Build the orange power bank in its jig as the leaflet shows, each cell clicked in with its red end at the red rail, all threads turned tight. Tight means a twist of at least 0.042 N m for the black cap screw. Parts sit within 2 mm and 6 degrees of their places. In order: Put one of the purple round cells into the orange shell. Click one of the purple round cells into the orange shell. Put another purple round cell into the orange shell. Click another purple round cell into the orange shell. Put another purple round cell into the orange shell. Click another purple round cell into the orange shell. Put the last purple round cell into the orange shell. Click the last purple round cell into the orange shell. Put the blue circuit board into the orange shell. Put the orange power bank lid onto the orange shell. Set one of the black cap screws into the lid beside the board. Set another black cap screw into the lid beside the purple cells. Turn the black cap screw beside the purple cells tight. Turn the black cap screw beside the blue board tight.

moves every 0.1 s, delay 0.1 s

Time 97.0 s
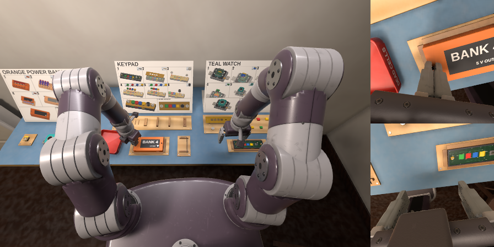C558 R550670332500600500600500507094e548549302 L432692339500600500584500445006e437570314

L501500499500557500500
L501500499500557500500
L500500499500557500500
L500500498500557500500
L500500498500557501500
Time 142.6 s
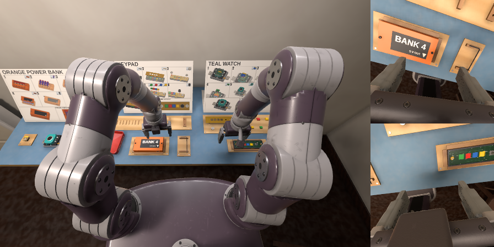C558 R550670332500600500600500507094e547549302 L466670339500600500599500512094e459555302

hold
hold
hold
hold
hold
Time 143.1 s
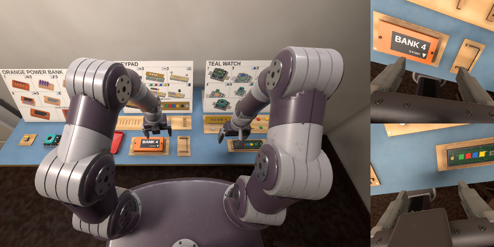C558 R550670332500600500600500507094e547549302 L466670339500600500599500512094e459555302

done
